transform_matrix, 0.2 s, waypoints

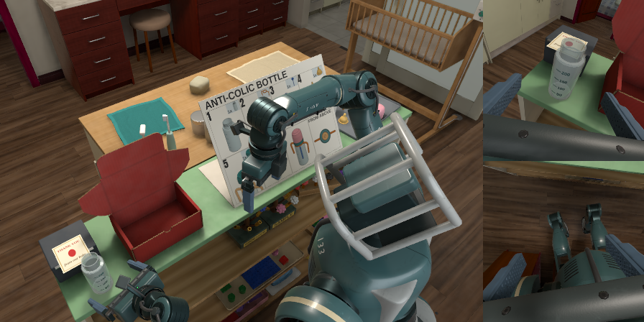R 283 52 287, 0 0 -100, 0 -100 0, 110. L 505 355 102, 92 -1 -39, -1 -100 0, 110. Base. Camera 6 560 928, 40 -60 -69, -83 -55 0
right matrix: 1.000 0.000 -0.001 0.283 0.000 -1.000 0.001 0.052 -0.001 -0.001 -1.000 0.287; gripper: 0.110
left matrix: 0.389 -0.013 0.921 0.505 -0.008 -1.000 -0.011 0.355 0.921 -0.003 -0.389 0.102; gripper: 0.110
base: 0.000 0.000 0.000

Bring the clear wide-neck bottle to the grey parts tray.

left matrix: 0.389 -0.017 0.921 0.508 -0.009 -1.000 -0.014 0.356 0.921 -0.002 -0.389 0.098
